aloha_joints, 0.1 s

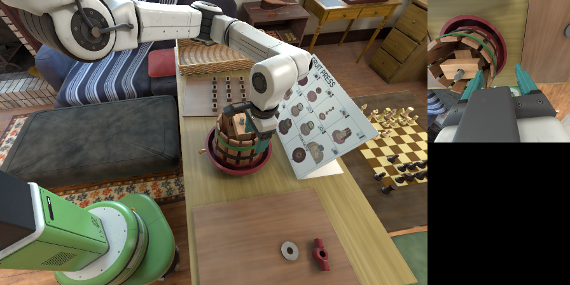R joints -22 72 94 114 -72 -94 -75, 627 -230 222, 0 0 -100, -30 -95 0, 70. Torso joints 551. Base. Camera 330 -452 705, 32 48 -82, 82 -57 -1
[-0.384, 1.253, 1.634, 1.997, -1.259, -1.647, -1.304, 0.75, 0.551, 0.000, 0.000, 0.000]

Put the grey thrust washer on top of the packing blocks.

[-0.221, 1.234, 1.635, 1.898, -1.231, -1.613, -1.318, 0.75, 0.551, 0.000, 0.000, 0.000]
